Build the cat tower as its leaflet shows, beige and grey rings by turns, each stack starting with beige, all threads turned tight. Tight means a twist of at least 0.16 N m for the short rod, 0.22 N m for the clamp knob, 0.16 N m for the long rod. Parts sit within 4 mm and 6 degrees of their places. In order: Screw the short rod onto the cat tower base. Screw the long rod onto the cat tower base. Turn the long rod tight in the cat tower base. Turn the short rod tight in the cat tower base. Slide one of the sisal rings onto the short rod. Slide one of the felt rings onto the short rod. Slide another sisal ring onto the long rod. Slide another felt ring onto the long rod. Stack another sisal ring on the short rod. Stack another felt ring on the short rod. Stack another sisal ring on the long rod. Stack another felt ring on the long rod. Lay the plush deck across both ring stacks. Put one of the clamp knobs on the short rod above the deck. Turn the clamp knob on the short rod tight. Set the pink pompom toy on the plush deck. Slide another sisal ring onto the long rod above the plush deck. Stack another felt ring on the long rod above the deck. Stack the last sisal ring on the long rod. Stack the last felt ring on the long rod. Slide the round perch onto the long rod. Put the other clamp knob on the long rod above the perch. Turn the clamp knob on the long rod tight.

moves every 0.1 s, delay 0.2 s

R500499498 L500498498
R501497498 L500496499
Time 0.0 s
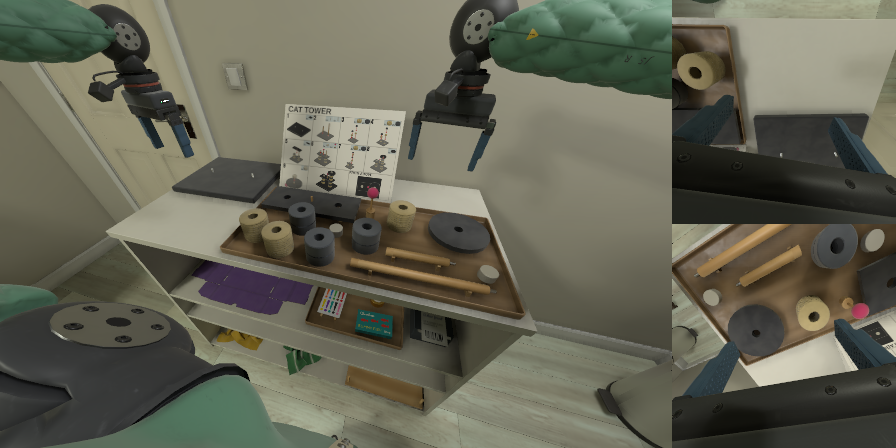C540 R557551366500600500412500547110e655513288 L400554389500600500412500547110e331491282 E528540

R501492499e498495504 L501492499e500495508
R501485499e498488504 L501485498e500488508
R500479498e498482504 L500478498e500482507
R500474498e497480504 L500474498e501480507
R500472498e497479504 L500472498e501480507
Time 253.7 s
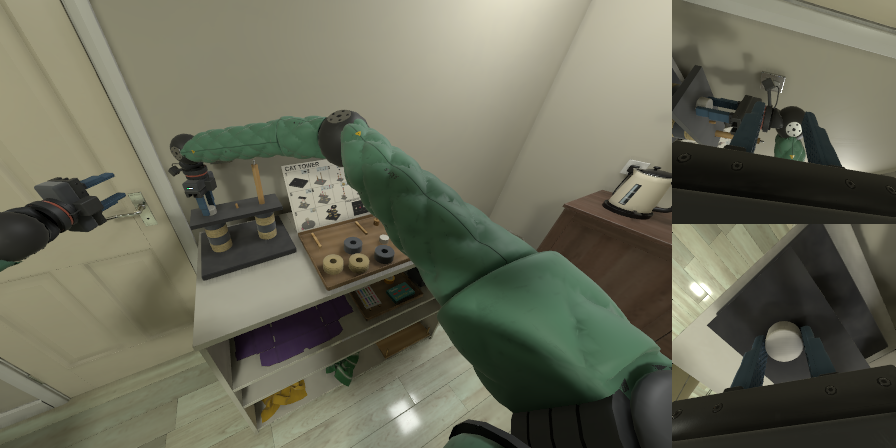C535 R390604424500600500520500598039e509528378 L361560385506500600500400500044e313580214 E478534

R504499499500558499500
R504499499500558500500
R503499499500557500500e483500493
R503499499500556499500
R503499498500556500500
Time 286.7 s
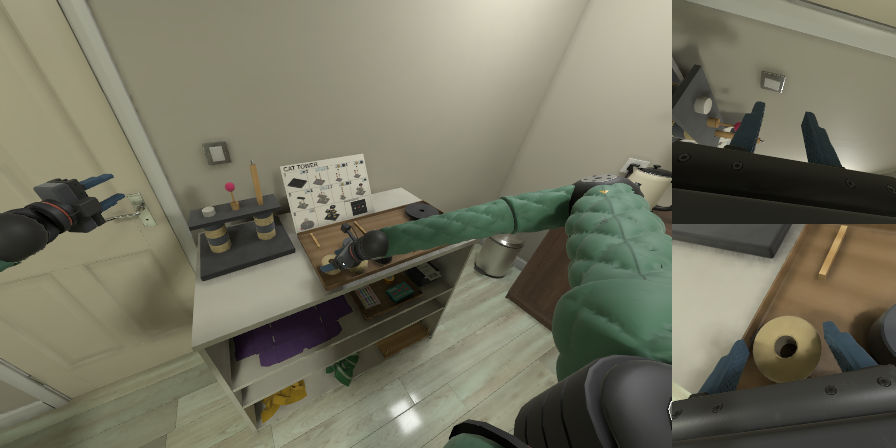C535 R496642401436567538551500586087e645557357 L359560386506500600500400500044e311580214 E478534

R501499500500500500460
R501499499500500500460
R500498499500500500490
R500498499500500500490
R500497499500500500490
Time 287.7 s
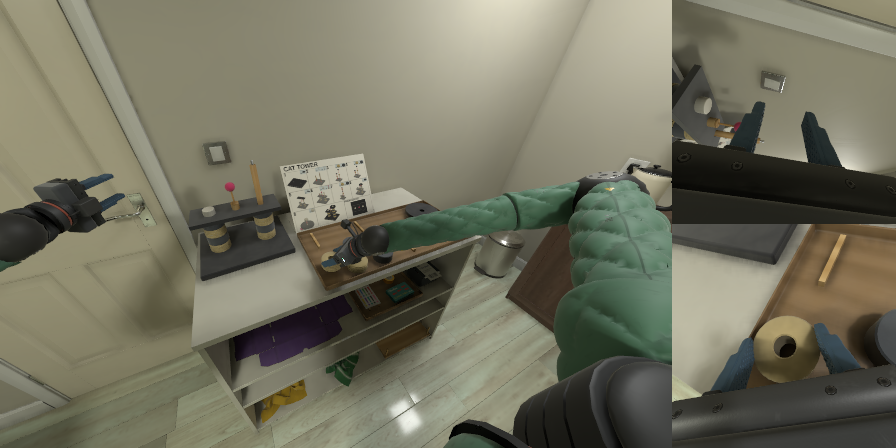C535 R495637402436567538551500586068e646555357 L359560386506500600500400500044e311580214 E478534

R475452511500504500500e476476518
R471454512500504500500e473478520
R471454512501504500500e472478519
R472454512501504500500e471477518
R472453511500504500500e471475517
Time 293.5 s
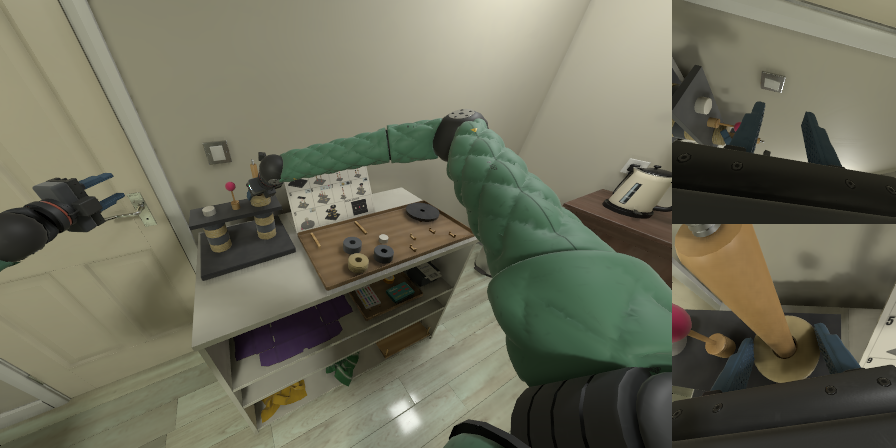C535 R427598445450567555574500568072e575530386 L360560385506500600500400500044e312580214 E478534

R504497496
R508494492
R518490484
R530487476e524495495
R541491475e535495492
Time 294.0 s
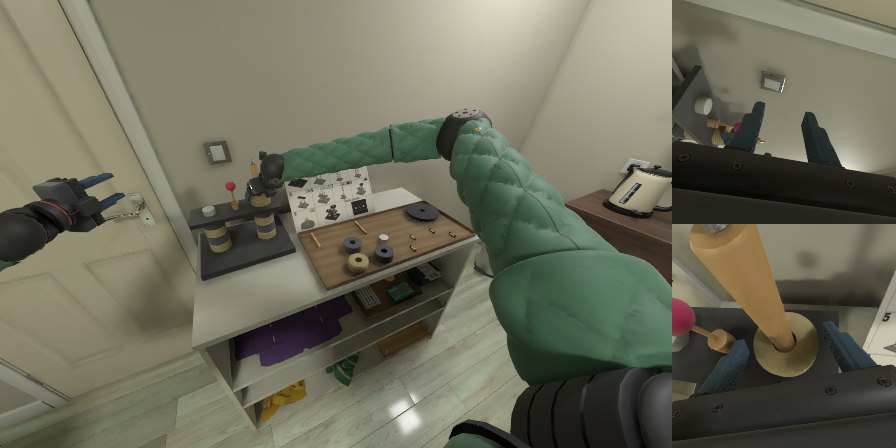C535 R430596443450567555574500568086e577529386 L360560385506500600500400500044e312580213 E478534

R548501480e537505492
R551513486e541512491
R552518489e542514489
R552519490e542513487
R552518489e543515485
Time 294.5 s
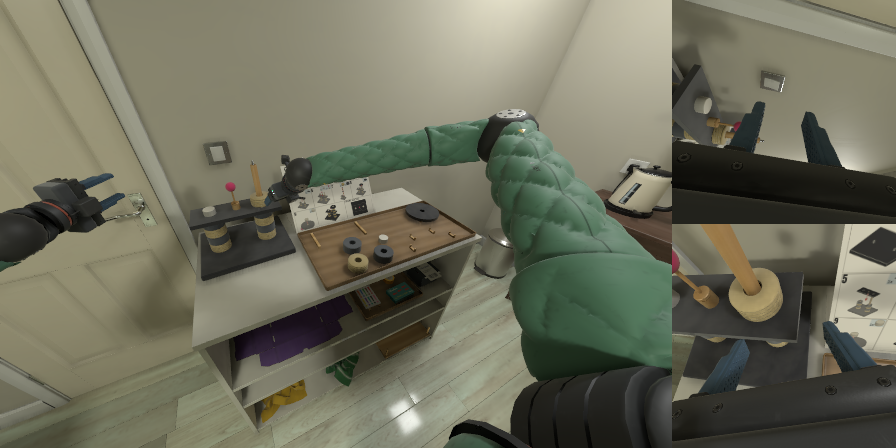C535 R452597433450567555574500568086e598529381 L360560385506500600500400500044e311580214 E478534

R552516489e540516484
R553517489e542515481
R551516490e539514480
R552518490e541515477
R551518490e538513476
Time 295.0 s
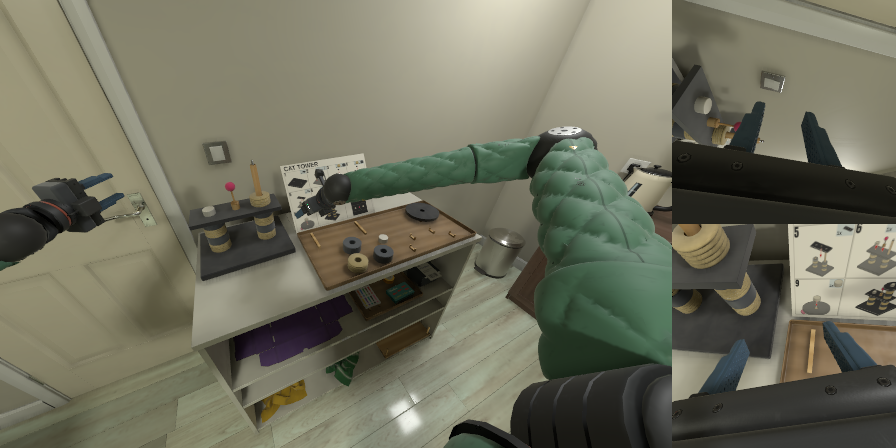C535 R481608428450567555574500568086e628537369 L359560385506500600500400500044e311580214 E478534

R551517490e537514474
R551516489e538514471
R552517489e537514469
R551517489e534514468
R551517490e534513466
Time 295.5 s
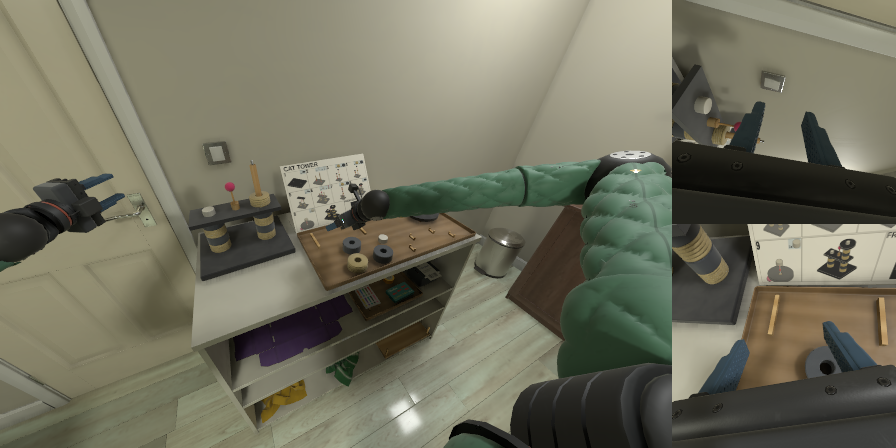C535 R508618422450567555574500568086e651545352 L359560385506500600500400500044e311580214 E478534

R550517490e531515465
R551517490
R549517490
R543514491
R535512492
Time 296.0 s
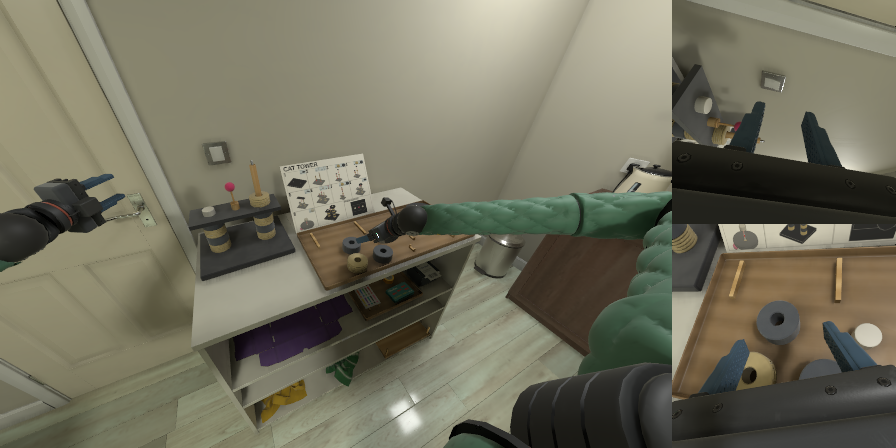C535 R535627418450567555574500568086e669554330 L359560386506500600500400500044e311580214 E478534

R524507494
R512503497
R504500498
hold
hold
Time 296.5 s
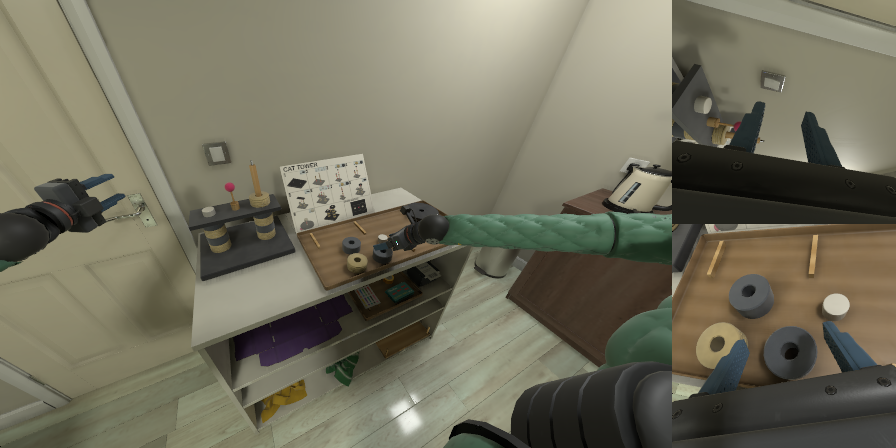C535 R546631416450567555574500568086e675557320 L359560386506500600500400500044e310580215 E478534

R500498499
hold
hold
R498499499
R497499499
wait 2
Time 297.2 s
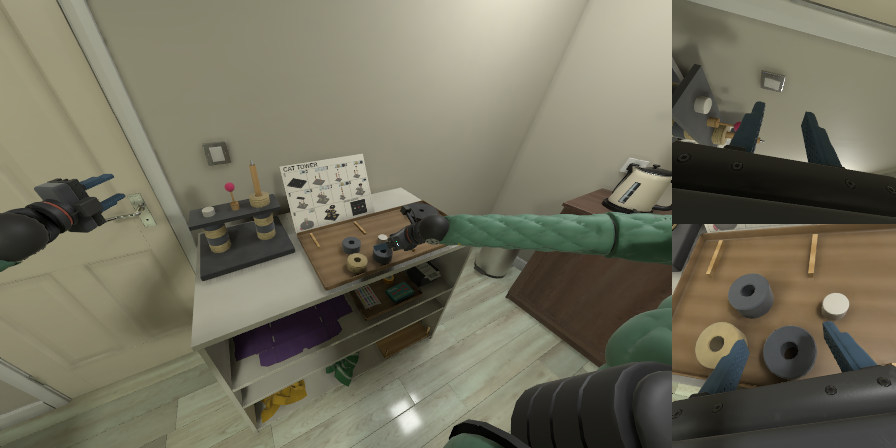C535 R545631416450567555574500568086e675557320 L359560386506500600500400500044e310580215 E478534

hold
R500506499
R499515500
R498524501
R498528502
R499524501
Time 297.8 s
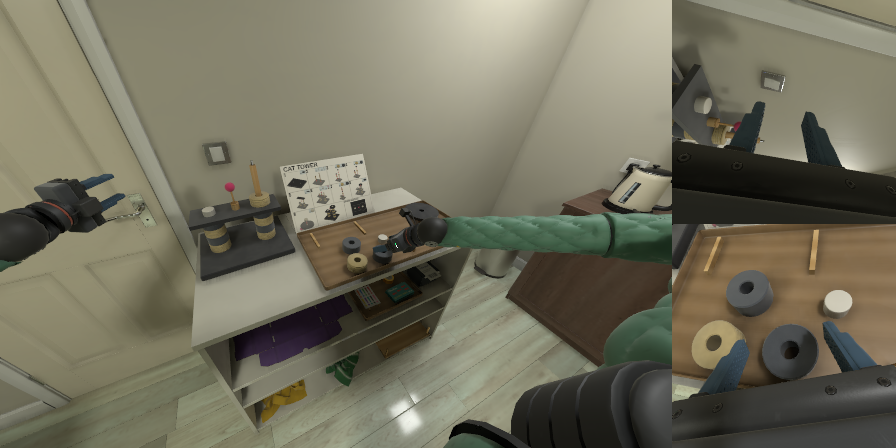C535 R545635416450567555574500568086e674557322 L359560386506500600500400500044e310580215 E478534

R499516500
R499507499
hold
hold
R500498499500500500460
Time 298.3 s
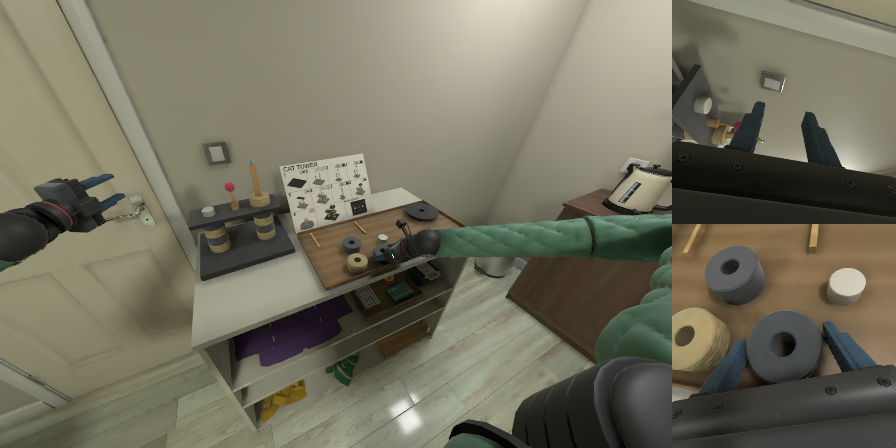C535 R545646417450567555574500568086e671558326 L359560386506500600500400500044e311580214 E478534

R500498499500500500460
R500498499500500500460
R500498498500500500460
R500497499500500500490
R500490499500500500490
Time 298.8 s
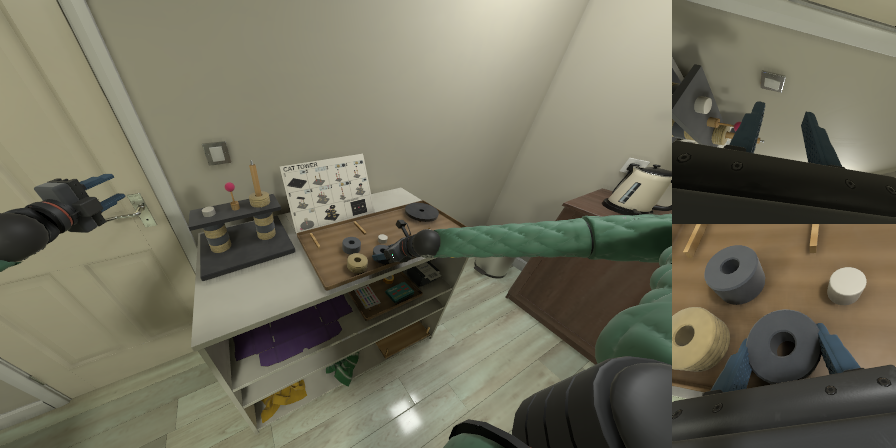C535 R545646417450567555574500568067e671558326 L359560386506500600500400500044e311580215 E478534

R499481499500500500490
R492467501
R483457503
R471457506
R462461508
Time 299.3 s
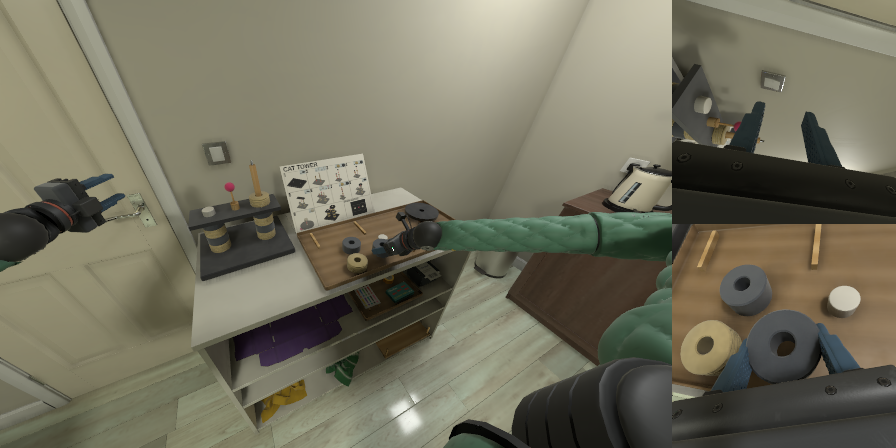C535 R541634418450567555574500567067e672557326 L359560386506500600500400500044e310580215 E478534

R457464510
R457464510
R458464509e470483537
R457463508e466481538
R457463509501500500500e464481537
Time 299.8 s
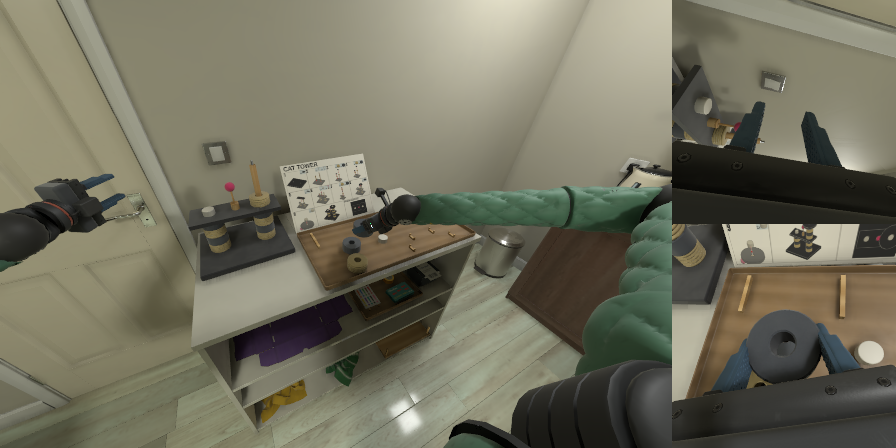C535 R522617422450567554574500568067e663552338 L359560386506500600500400500044e311580214 E478534

R457464509e462482536
R458465509e463481533
R457463510e461480532
R458464510e460480530
R457464509e458481529
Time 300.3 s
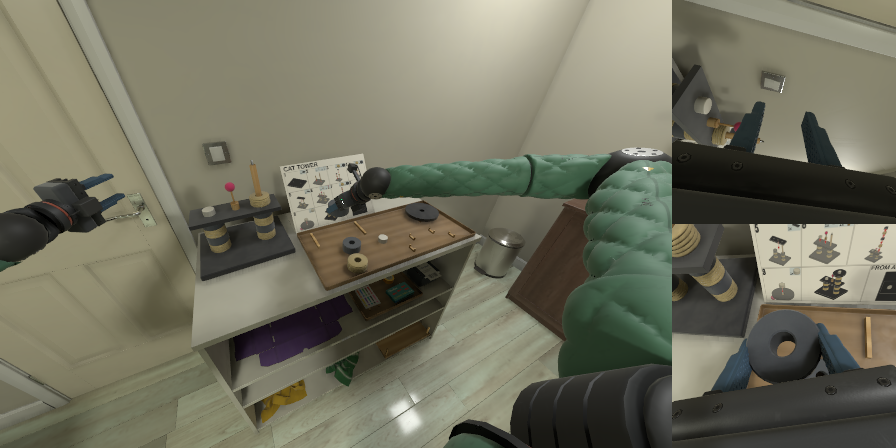C535 R500599428450567555574500568067e647542355 L359560386506500600500400500044e311580214 E478534

R458464509e459480526
R458465509e455479525
R457465510e455479523
R458466509e455481521
R458467510e453483520
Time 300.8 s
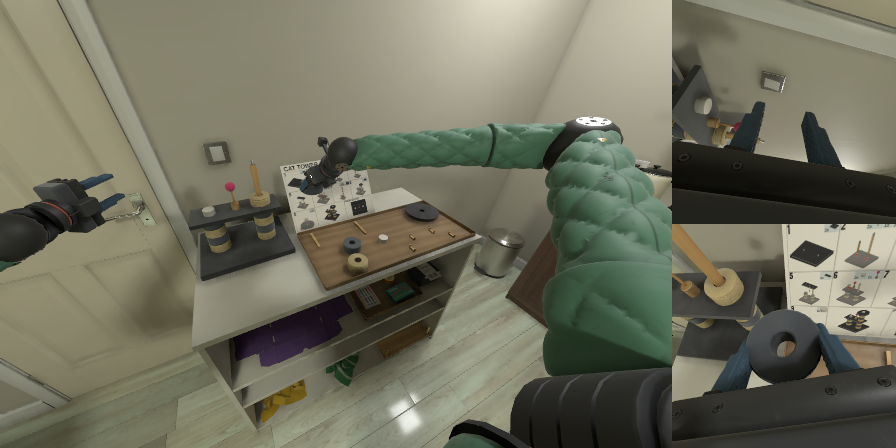C535 R474579434450567555574500568067e624528370 L359560385506500600500400500044e311580214 E478534

R457467510e452483518
R455468510e450483517
R455470510e448486516
R455474511e448488514
R453478511e446491513
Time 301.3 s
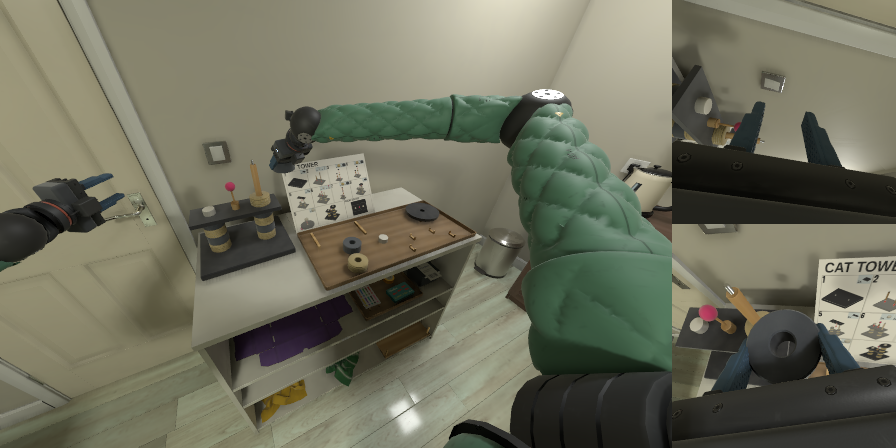C535 R451563440450567555574500568067e601518377 L360560385506500600500400500044e311580214 E478534

R454483511e446494512
R461490510e452499510
R476499506
R492507501
R501506499
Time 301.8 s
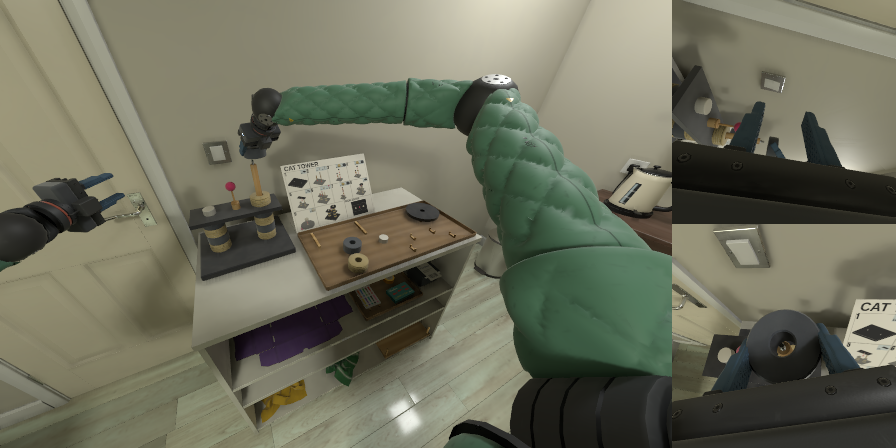C535 R429556445450567555574500568067e582513381 L360560385506500600500400500044e312580214 E478534

R502502499
hold
hold
hold
hold
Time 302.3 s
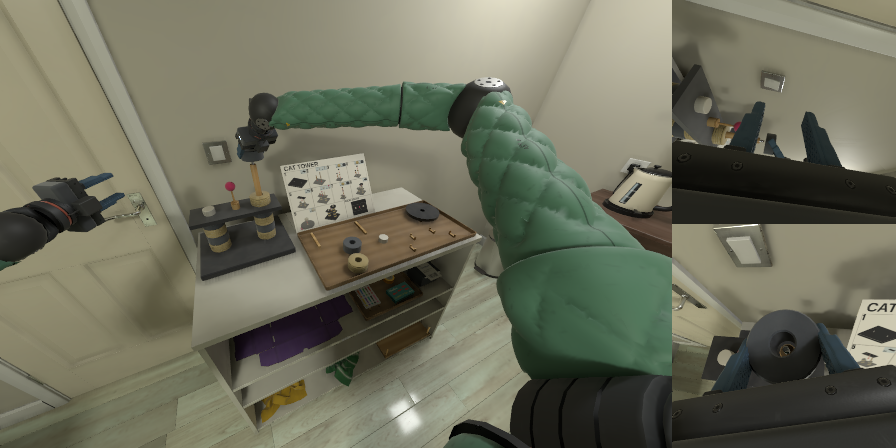C535 R428558445450567555574500568067e579515382 L360560385506500600500400500044e311580214 E478534

hold
hold
R504498499
R504498499
R504498499
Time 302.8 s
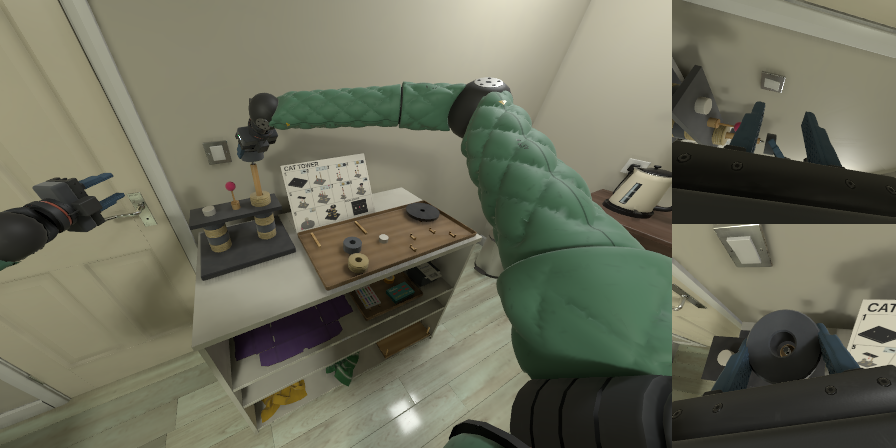C535 R428558445450567555574500568067e579515382 L360560385506500600500400500044e312580214 E478534

hold
hold
hold
R498503500
R495508501
R496511501
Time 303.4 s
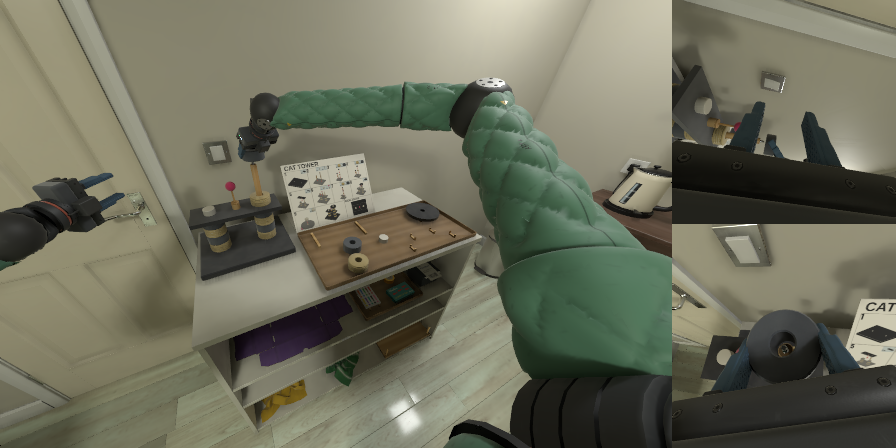C535 R428559445450567555574500568067e579515382 L360560385506500600500400500044e312580214 E478534

R500513500
R502520499e492512505
R503528499e492516506
R502539499e491521507
R501547499e490527508
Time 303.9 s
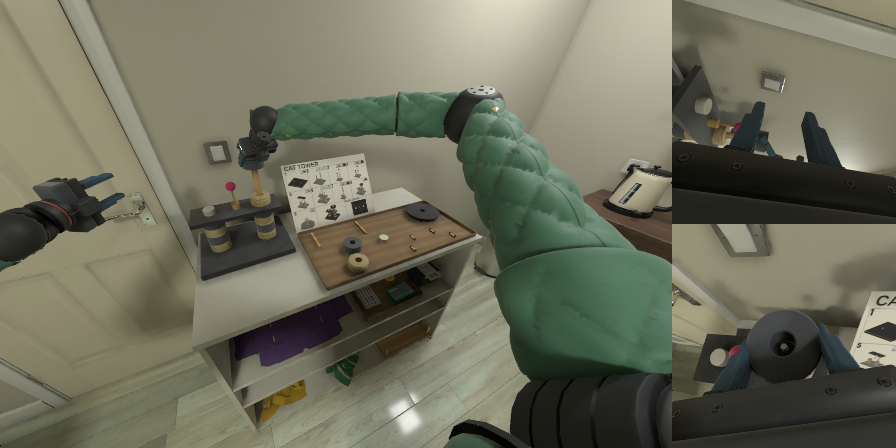C535 R427570446450567555574500567067e578520384 L360560385506500600500400500044e312580214 E478534

R501547499e489528508
R502539499e492523506
R502525499
R502515498
R502505498
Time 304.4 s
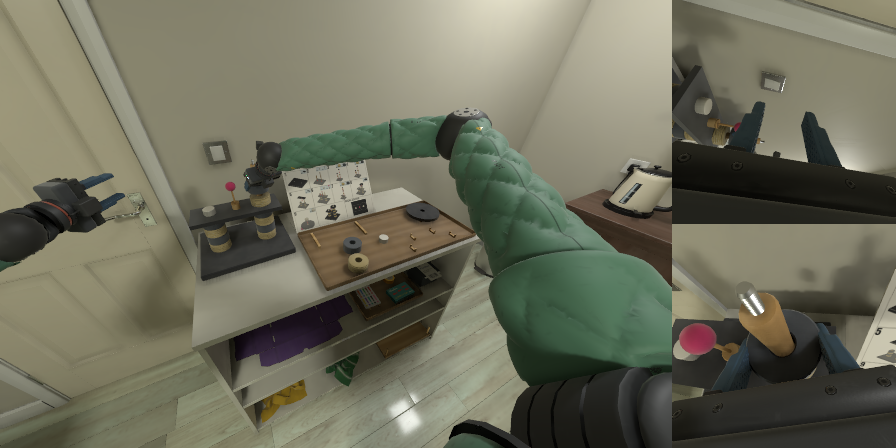C535 R427592446450567555574500568067e577530386 L360560385506500600500400500044e312580213 E478534

hold
hold
R501499500
hold
hold
R501499499
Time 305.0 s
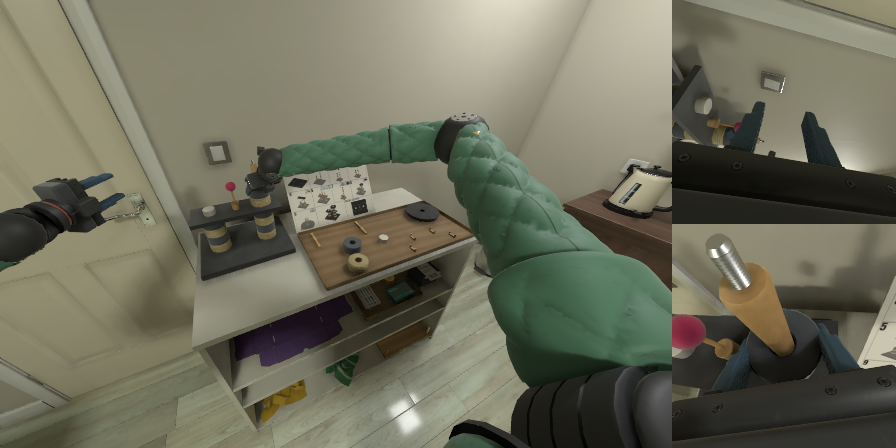C535 R427593446450567555574500568067e577531387 L360560385506500600500400500044e312580214 E478534

R500499499
hold
hold
hold
R501499499500500500519
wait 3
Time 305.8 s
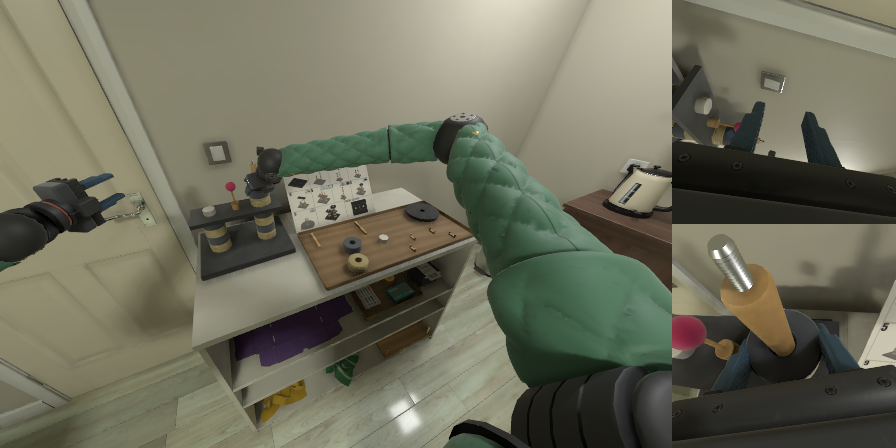C535 R427593446450567555574500568075e576531387 L360560385506500600500400500044e312580214 E478534

R505496497
R510492491
R520489482
R531488473e525497495
R542495471e536498492
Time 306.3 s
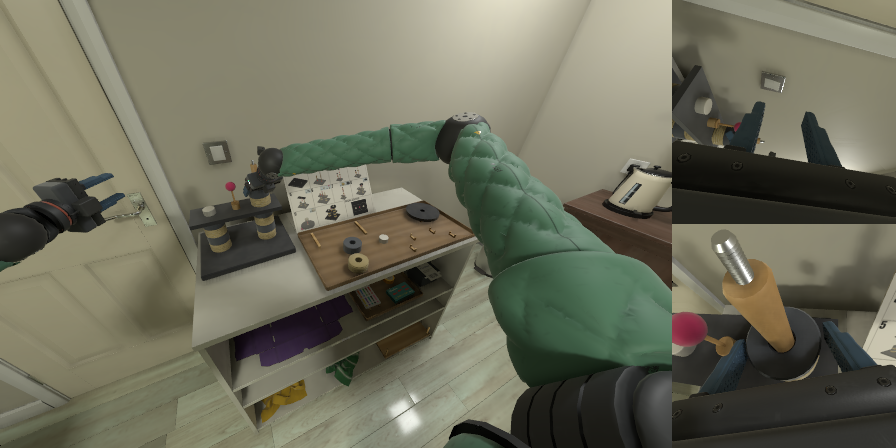C535 R429592443450567555574500568086e581531386 L360560385506500600500400500044e312580213 E478534

R547508474e540506491
R550520478e541515491
R550524481e540518490
R549524481e540517488
R548525480e540519486
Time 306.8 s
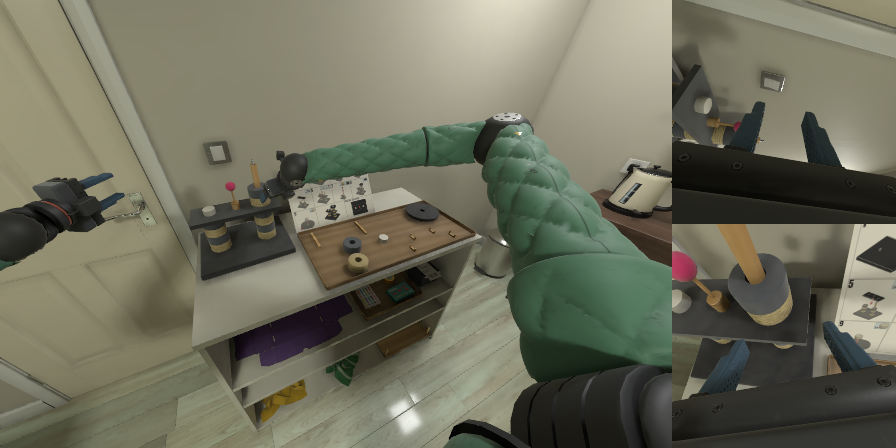C535 R451595430450567555574500568086e605534380 L360560385506500600500400500044e311580214 E478534

R549524480e539519484
R549524481e539517482
R548523481e539516480
R549523481e540517477
R548524481e537517476
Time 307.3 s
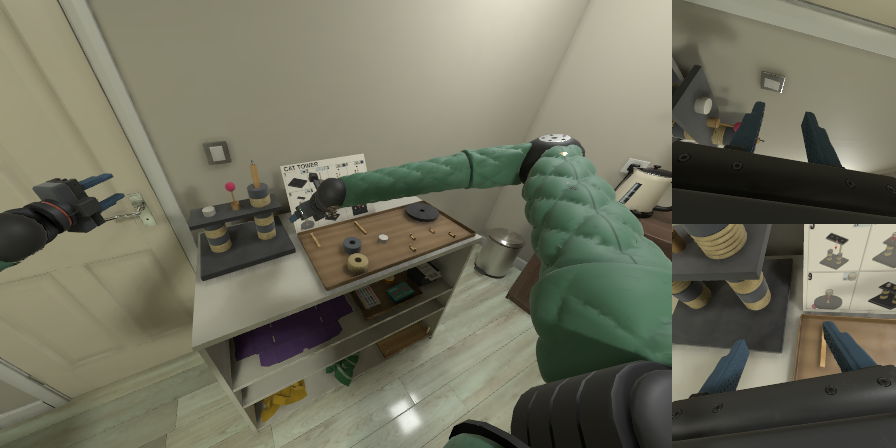C535 R474607421450567555574500568086e624541372 L360560385506500600500400500044e311580214 E478534

R549525481e538516473
R549524481e538516470
R549524480e536517468
R547522481e535514467
R541520483e530511470
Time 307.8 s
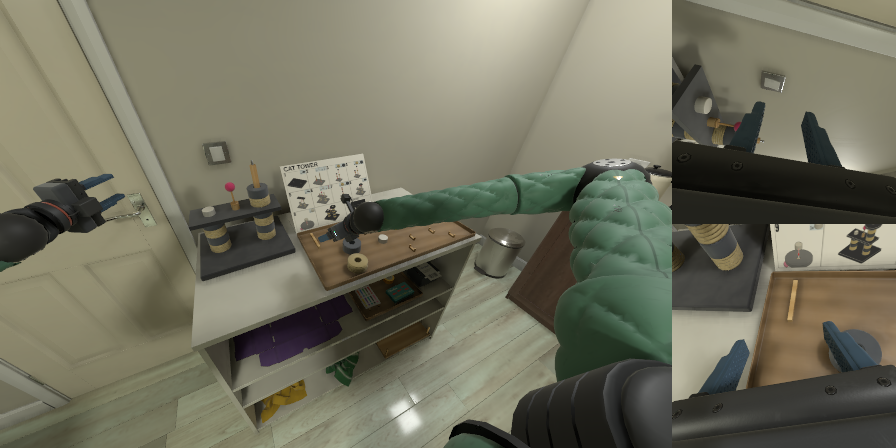C535 R502622410450567555574500568086e651551352 L359560385506500600500400500044e311580214 E478534

R534517486e523509475
R523511490e514505484
R513506494
R505502497
hold
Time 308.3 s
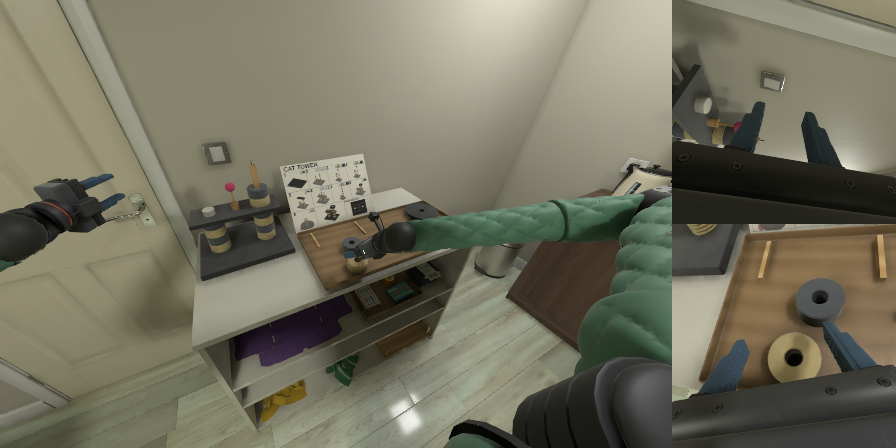C535 R519631404450567555574500568086e662555340 L359560386506500600500400500044e310580215 E478534

hold
hold
hold
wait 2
R499498499
hold
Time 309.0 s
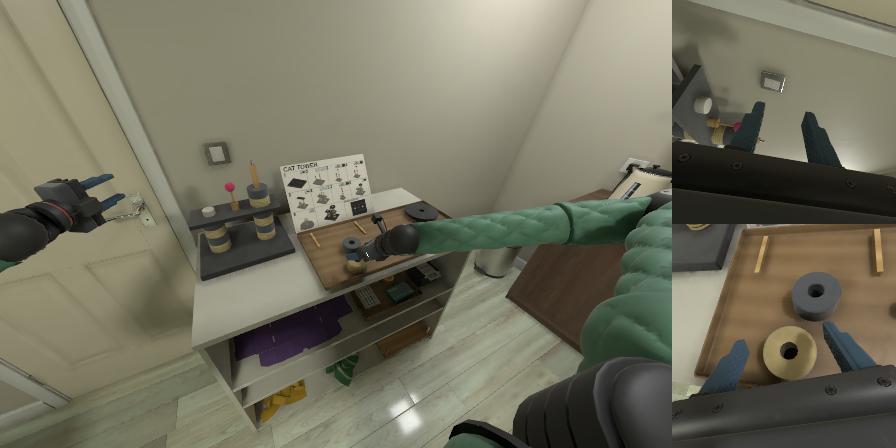C535 R520632403450567555574500568086e663556338 L359560386506500600500400500044e311580214 E478534

hold
hold
R500507499
R499516500
R499525501
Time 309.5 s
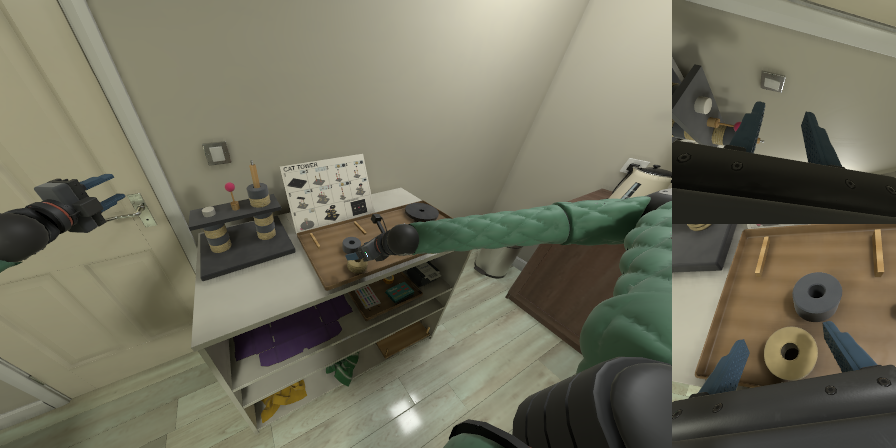C535 R520632403450567555574500568086e663556339 L359560386506500600500400500044e311580214 E478534

R498528501
R499525500e489506513
R499517500
R500507499
hold
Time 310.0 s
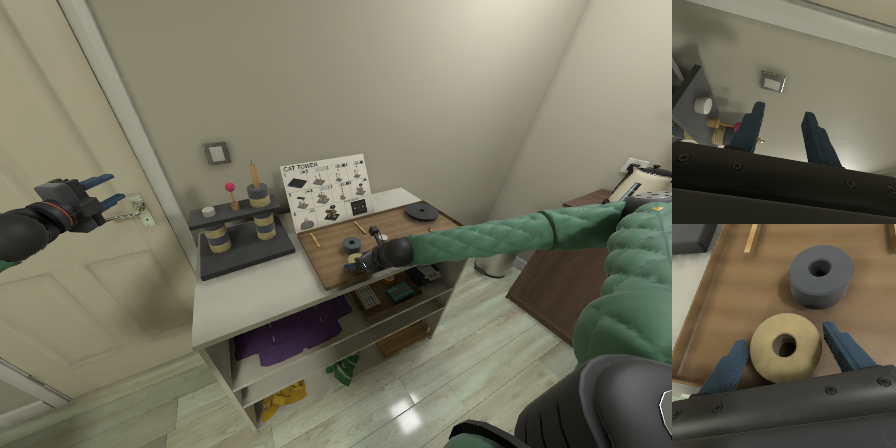C535 R519645404450567555574500568086e660559342 L359560386506500600500400500044e311580214 E478534

hold
R500499499500500500460
R500499500500500500460
R500499500500500500460
R500498499500500500460
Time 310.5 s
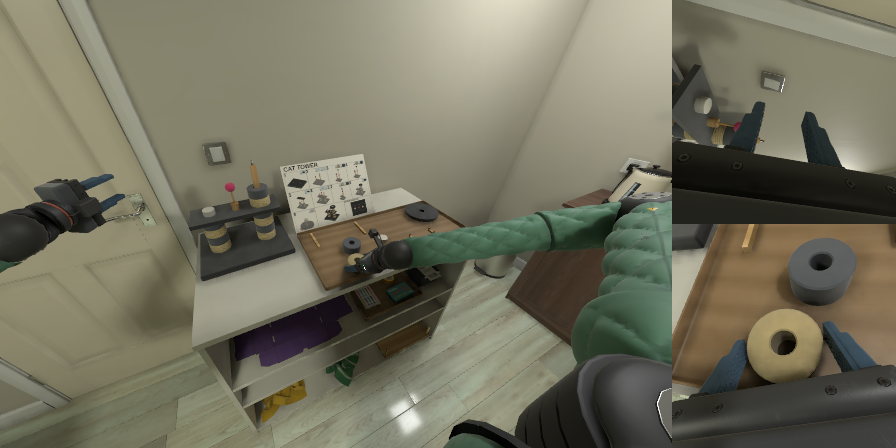C535 R519646404450567555574500568076e659560343 L359560386506500600500400500044e311580214 E478534

R500498499500500500490
R500498499500500500490
R500497499500500500490
R500491499
R500481499
R499466499
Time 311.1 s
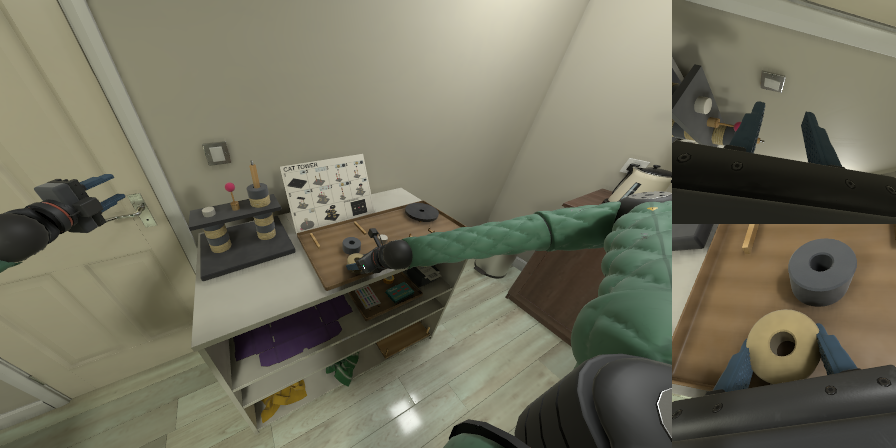C535 R519646404450567555574500568064e659560343 L359560386506500600500400500044e311580214 E478534

R496454500e501486500
R488450504e493482507
R479451509e485483517
R469456513e476482527
R464460516e469482532
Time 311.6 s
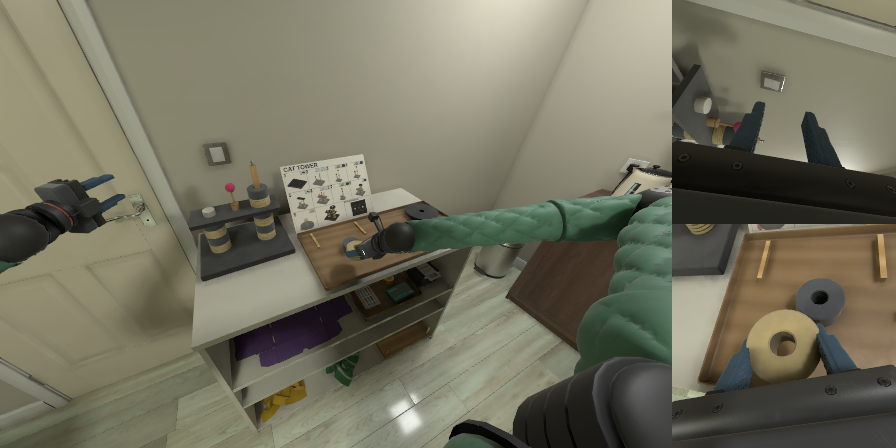C535 R516626406450567555574500568064e659553343 L359560386506500600500400500044e310580215 E478534

R462462517e466482533
R462462516e464480532
R462462515e461477531
R462462516e462479529
R462463516e461480527
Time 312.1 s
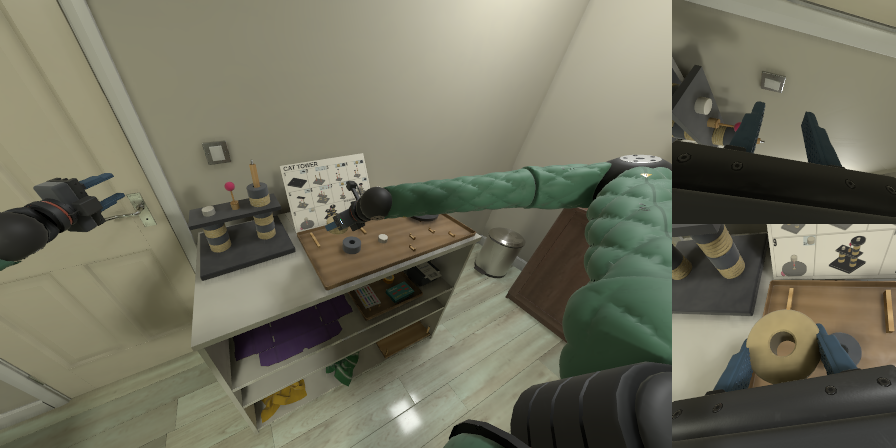C535 R499607413450567554574500568064e647544355 L359560386506500600500400500044e311580214 E478534

R462463516e460478525
R463463516e459479523
R462463517e460479521
R462464517e457480520
R462463517e457480518
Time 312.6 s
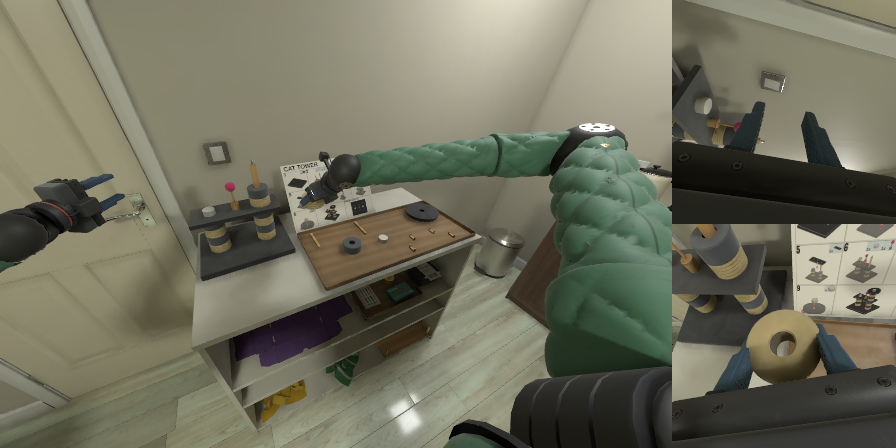C535 R476586423450568554574500568064e625530369 L359560385506500600500400500044e311580214 E478534

R462464516e456482517
R462465516e456482515
R461466517501500501500e455483514
R461467518
R458470519
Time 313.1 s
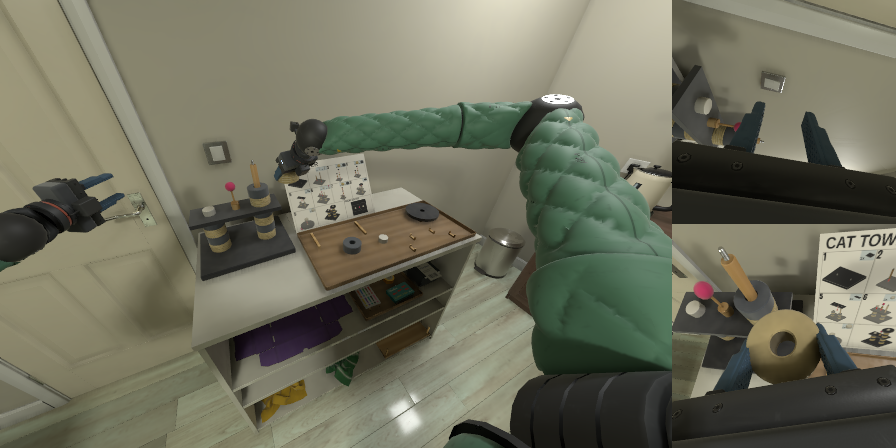C535 R455568433450568554574500568064e604518376 L360560385506500600500400500044e311580214 E478534

R458475519
R458482519e447493511
R464491517
R478501510
R493507503
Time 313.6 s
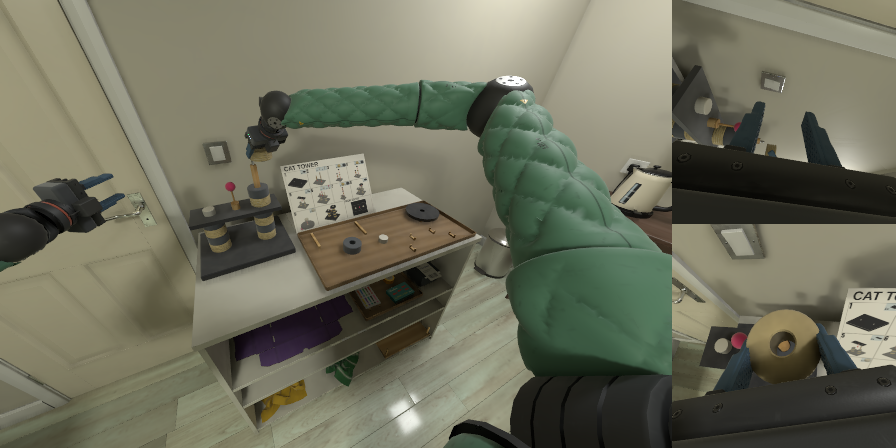C535 R435557442450567554574500568064e586513380 L360560385506500600500400500044e312580214 E478534

R502506500
R503502499
hold
hold
hold
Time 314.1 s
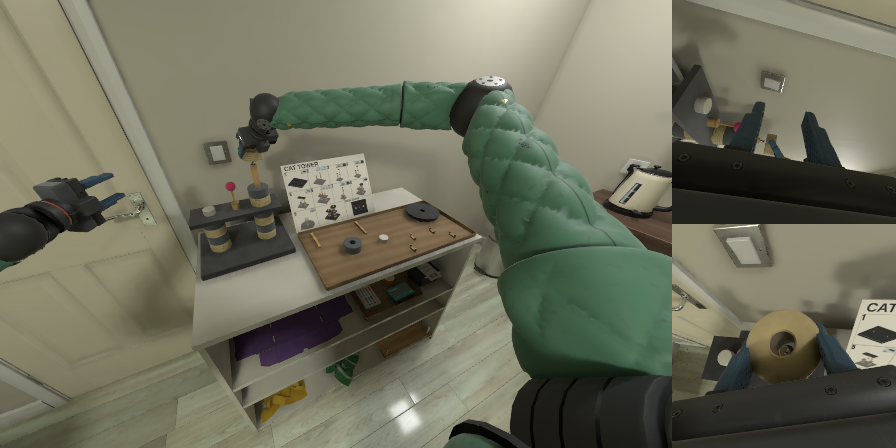C535 R428559445450567555574500568064e579514382 L360560385506500600500400500044e312580214 E478534

hold
hold
hold
R503498500
R504498500
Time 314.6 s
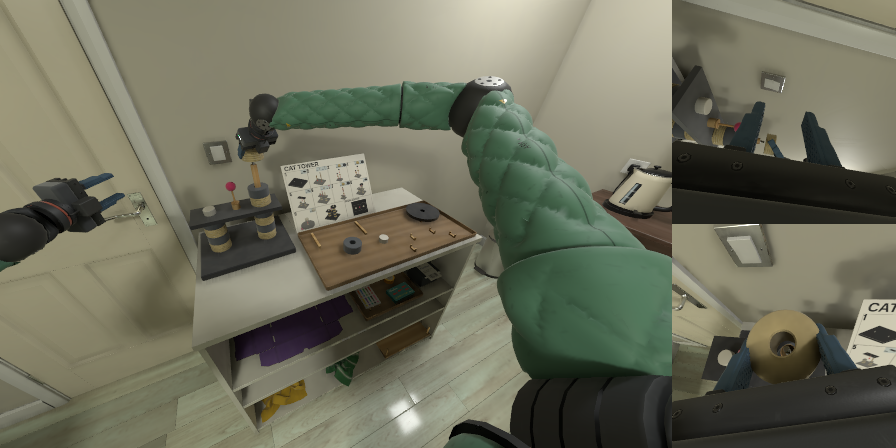C535 R428559445450567555574500568064e579514382 L360560385506500600500400500044e312580214 E478534

hold
hold
hold
R498503499
R496507500
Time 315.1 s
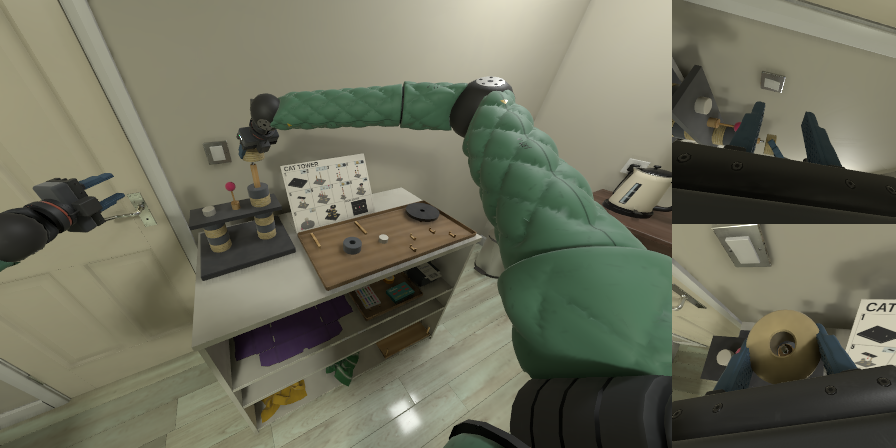C535 R429559445450567555574500568064e580514382 L360560385506500600500400500044e312580214 E478534

R497510500
R500510500
R502513499
R502518499e491509504
R502528499
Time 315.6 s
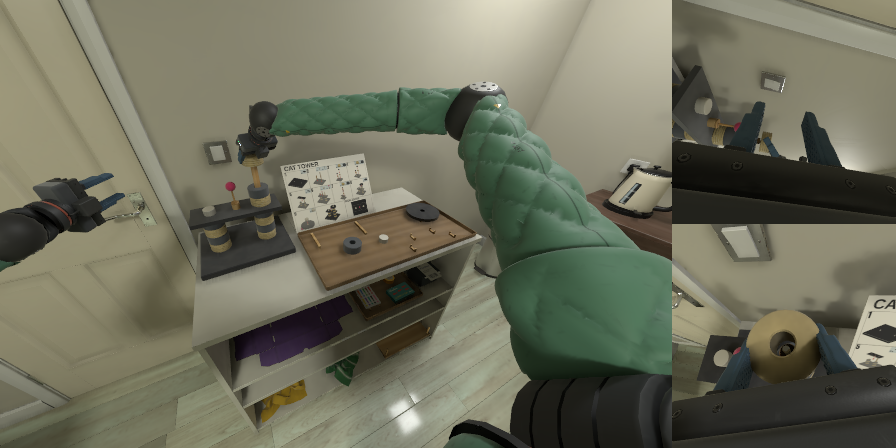C535 R427565446450567555574500568064e578518383 L360560385506500600500400500044e312580214 E478534

R501534499
R502535499
R502528499
R502517499e491511504
R501510498
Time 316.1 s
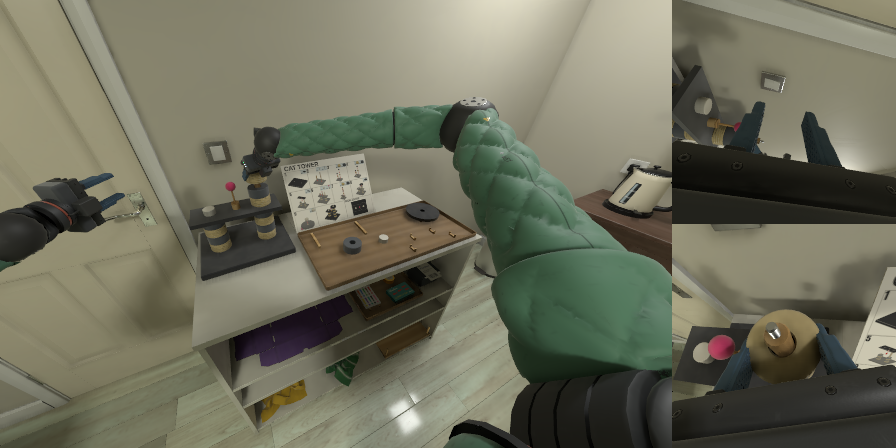C535 R427581446450567555574500568064e578525385 L360560385506500600500400500044e312580214 E478534

R501503498
hold
hold
hold
hold
hold
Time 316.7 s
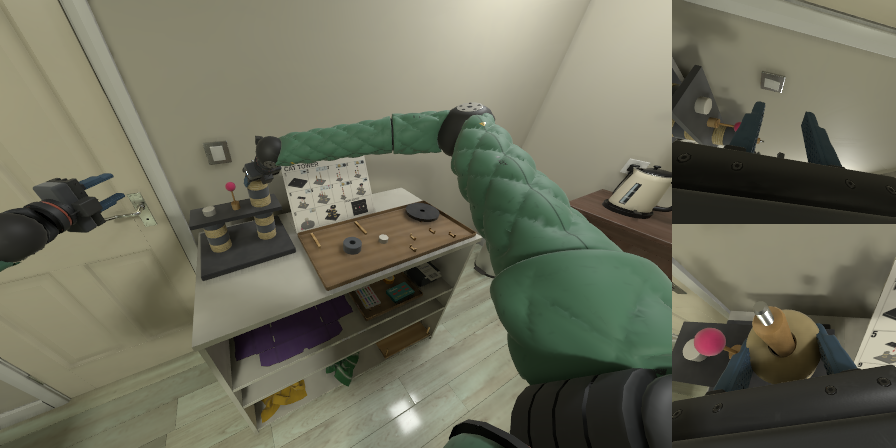C535 R427585446450567555574500568064e577526385 L360560385506500600500400500044e312580214 E478534

R501498499
R500498499
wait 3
R502498499500500500522
hold
hold
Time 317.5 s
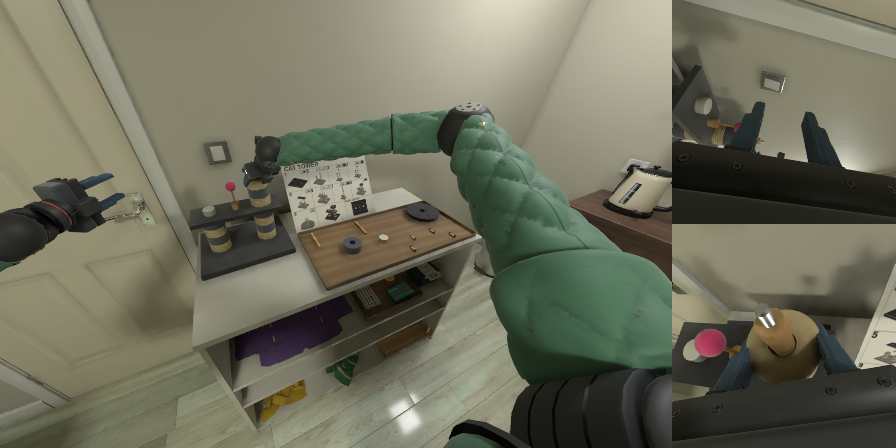C535 R427585446450567555574500568070e577526386 L360560385506500600500400500044e312580214 E478534

hold
R504497497
R509494492
R519490484
R531489476e524497495
